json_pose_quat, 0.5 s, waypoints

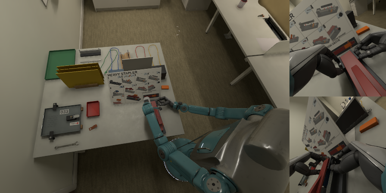R 567 -17 904, 47 88 0, 85 -45 -26, 10, tips 17 29 125, 15 63 125, 7 45 69. L 605 54 911, -8 -14 -99, -88 47 0, 8, tips 17 -31 124, 17 -63 125, 7 -45 63. Base. Camera 362 402 1966, 27 -32 -91, -69 -72 5
{"right": {"position": [0.567, -0.017, 0.904], "rotation": [0.441, -0.649, -0.282, -0.552], "gripper": 0.010, "thumb": [0.017, 0.029, 0.125], "index": [0.015, 0.063, 0.125], "middle": [0.007, 0.045, 0.069]}, "left": {"position": [0.605, 0.054, 0.911], "rotation": [0.071, 0.511, -0.856, 0.040], "gripper": 0.008, "thumb": [0.017, -0.031, 0.124], "index": [0.017, -0.063, 0.125], "middle": [0.007, -0.045, 0.063]}, "base": [0.000, 0.000, 0.000]}

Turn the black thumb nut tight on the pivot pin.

{"right": {"rotation": [0.442, -0.649, -0.282, -0.551], "gripper": 0.012, "thumb": [0.002, 0.029, 0.124], "index": [0.028, 0.064, 0.125], "middle": [0.006, 0.045, 0.069]}, "left": {"rotation": [0.071, 0.511, -0.856, 0.041], "gripper": 0.000, "thumb": [0.020, -0.055, 0.114], "index": [0.020, -0.039, 0.116], "middle": [0.007, -0.044, 0.063]}}
